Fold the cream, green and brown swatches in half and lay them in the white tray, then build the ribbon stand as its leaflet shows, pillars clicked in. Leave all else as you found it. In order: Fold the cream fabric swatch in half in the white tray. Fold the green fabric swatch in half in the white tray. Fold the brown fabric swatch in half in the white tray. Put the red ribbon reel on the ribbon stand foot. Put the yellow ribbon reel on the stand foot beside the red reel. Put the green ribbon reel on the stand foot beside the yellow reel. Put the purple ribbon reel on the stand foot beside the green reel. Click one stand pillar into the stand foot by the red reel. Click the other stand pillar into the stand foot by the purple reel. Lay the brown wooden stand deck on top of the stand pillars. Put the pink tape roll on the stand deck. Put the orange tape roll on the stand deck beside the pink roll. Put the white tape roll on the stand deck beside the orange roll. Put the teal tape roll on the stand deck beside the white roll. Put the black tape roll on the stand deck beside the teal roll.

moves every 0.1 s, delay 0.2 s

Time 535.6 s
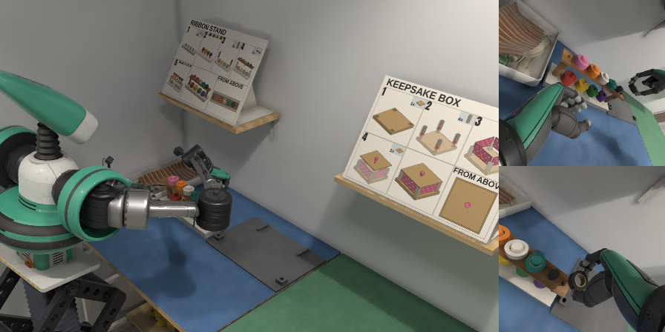C527 R469742670500600500569500572035t516521624i524571626m506570625r490543556l478541551e478694569 L409762685571524433439473425022t515472624i521434626m504434625r487434622l473432609e307756633

R490507509
hold
hold
hold
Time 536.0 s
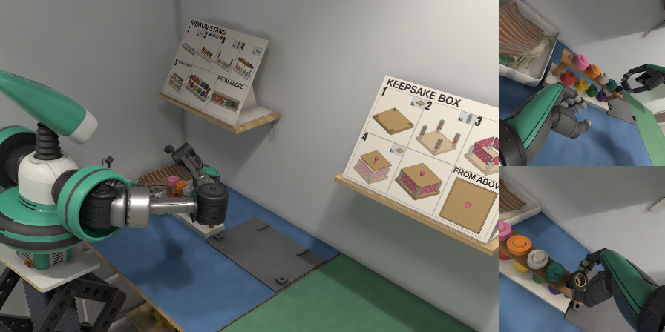C527 R463745675500600500569500572035t516521624i524571626m506571625r490543556l478541551e476696575 L409762685571524433439473425022t515472624i521434626m504434625r487434622l473432609e307756633

R500500500
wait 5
R500501500499500500500
R500503500499500499500
R500504500499500498500
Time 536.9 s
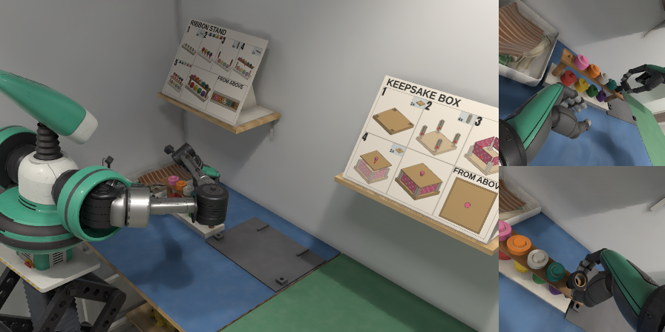C527 R463745675500600500569500572035t516521624i524571626m506571625r490543556l478541551e476696575 L409762685571524433439473425022t515472624i521434626m504434625r487434622l473432609e307756633

R499505500e499498502
R500504500
R500503500
R500505500
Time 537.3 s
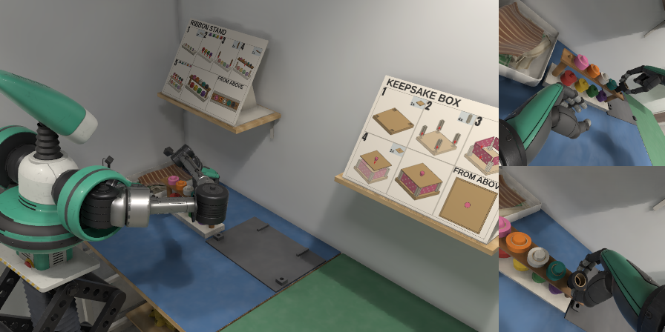C527 R463746675502600499569499573035t516521624i524571626m506571625r490543556l478541551e475695576 L409762685571524433439473425022t515472624i521434626m504434625r487434622l473432609e307755633

R500504500
hold
hold
hold
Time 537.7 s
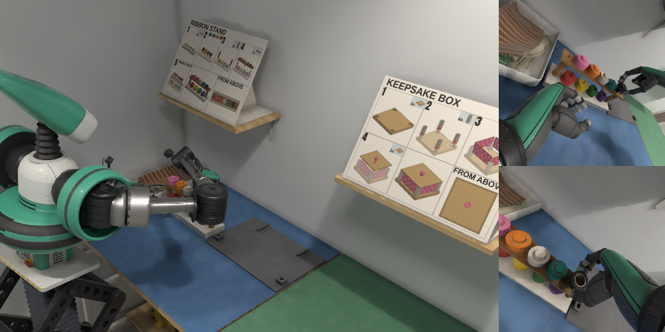C527 R464748675502600499569499572035t516521624i524571626m506571625r490543556l478541551e475696576 L409762685571524433439473425022t515472624i521434626m504434625r487434622l473432609e307756633

R500502500
R500505500
R499508500
R499509500
R500508499
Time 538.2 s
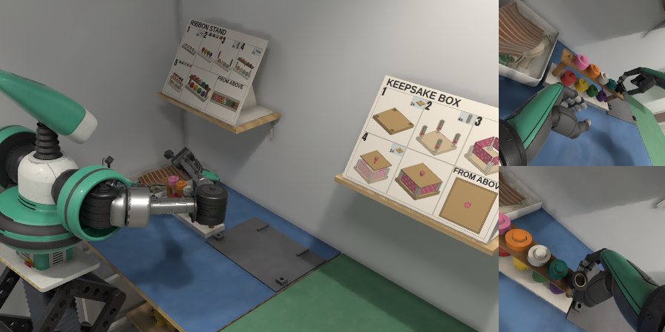C527 R463750675502600499569499572035t516521624i524571626m506571625r490543556l478541551e475697576 L409762685571524433439473425022t515472624i521434626m504434625r487434622l473432609e307756633

R500506499
R500503500
hold
hold
